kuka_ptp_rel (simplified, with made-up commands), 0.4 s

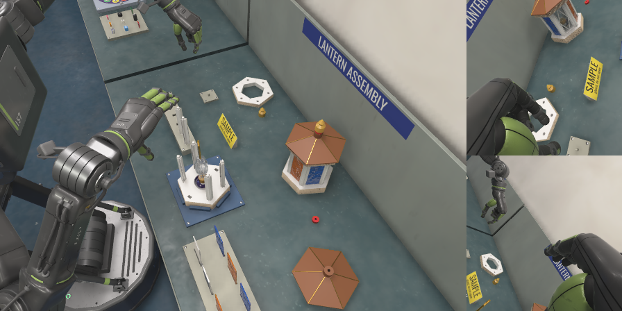R joints 48 50 -9 116 101 -74 -22, 436 -172 1196, 33 44 -84, 27 81 53, 96, tips 15 -12 123, 21 106 124, 4 106 125, -13 107 122, -28 104 102. L joints 104 74 -106 102 95 -50 -4, 500 339 1012, 0 0 -100, -87 50 0, 12, tips 15 -27 125, 15 -66 125, 6 -43 74, -10 -40 66, -22 -39 59. Torso joints 444. Base. Camera 547 -664 1731, 6 60 -80, 100 -10 0

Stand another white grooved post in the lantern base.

R: PTP_REL {A1 10.96, A2 -9.14, A3 -19.76, A4 -6.92, A5 -1.31, A6 2.57, A7 2.24}
L: PTP_REL {A1 -0.01, A2 0.08, A3 -0.02, A4 0.13, A5 -0.09, A6 0.05, A7 0.06}
L: GRIP(12.0)
